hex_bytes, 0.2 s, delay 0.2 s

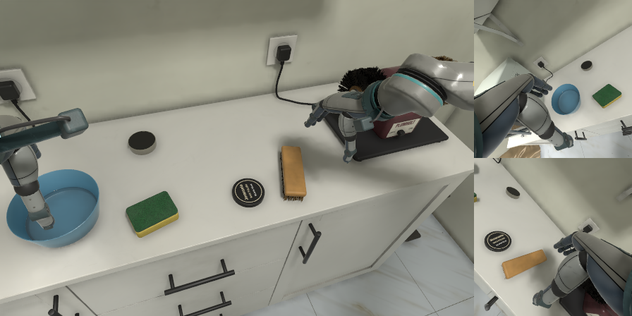R 208 450 457, 0 100 0, -52 0 85, 93, tips 15 -10 122, 21 103 119, 4 105 123, -13 105 119, -28 101 98. L -236 326 234, 0 100 0, 52 0 -85, 93, tips 15 10 122, 21 -103 119, 4 -105 123, -13 -106 119, -28 -102 98. Camera 610, 3 75 66, 100 -5 0

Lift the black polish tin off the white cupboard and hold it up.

80980F7E781F8E383A00080080080080080080080080080080080080080080080088D7268817FF800890000800800800800800800800800800800800800800800800
